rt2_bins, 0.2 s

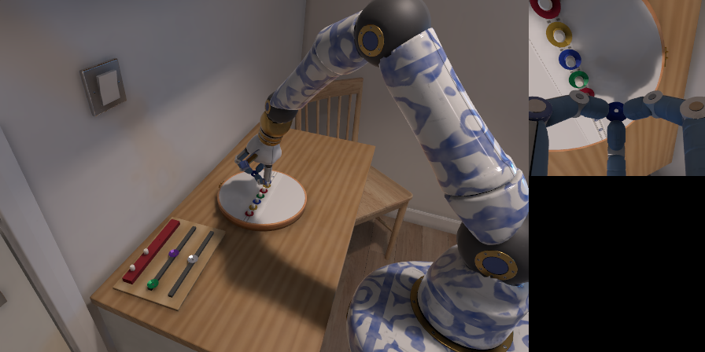R 588 -205 88, 34 -12 -93, 76 -54 35, 16, tips 0 -17 132, 14 8 132, -13 7 132. Base. Camera 204 462 626, 38 -72 -58, -88 -48 3

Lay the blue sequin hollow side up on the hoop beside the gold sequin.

0 123 103 121 132 153 141 254 128 128 128 128 127 128 128 128 128 128 128 128
